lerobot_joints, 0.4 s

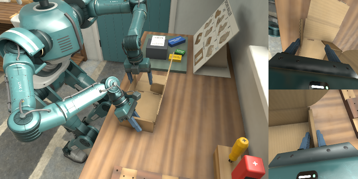R joints 72 50 -86 114 38 -79 61, 524 -224 776, 60 -15 -79, 7 -97 23, 24. L joints 96 14 -99 95 -95 82 -3, 459 -1 813, 17 2 -98, 98 9 17, 84. Torso joints 254. Base. Camera 688 -669 1430, -27 67 -69, 94 34 -4
{"right_j1.pos": 72.1, "right_j2.pos": 50.3, "right_j3.pos": -85.9, "right_j4.pos": 114.3, "right_j5.pos": 38.0, "right_j6.pos": -79.2, "right_j7.pos": 60.7, "right_grip.pos": 22, "left_j1.pos": 95.6, "left_j2.pos": 13.8, "left_j3.pos": -98.8, "left_j4.pos": 95.0, "left_j5.pos": -95.1, "left_j6.pos": 81.7, "left_j7.pos": -3.2, "left_grip.pos": 77, "t1.pos": 254.5, "forward.pos": 0.0, "left.pos": 0.0, "turn_left.pos": 0.0}

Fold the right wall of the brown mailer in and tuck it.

{"right_j1.pos": 69.8, "right_j2.pos": 50.4, "right_j3.pos": -87.1, "right_j4.pos": 113.4, "right_j5.pos": 34.4, "right_j6.pos": -76.6, "right_j7.pos": 62.1, "right_grip.pos": 22, "left_j1.pos": 95.5, "left_j2.pos": 13.6, "left_j3.pos": -98.9, "left_j4.pos": 94.3, "left_j5.pos": -95.1, "left_j6.pos": 81.7, "left_j7.pos": -3.7, "left_grip.pos": 76, "t1.pos": 253.5, "forward.pos": 0.1, "left.pos": 0.0, "turn_left.pos": 0.0}
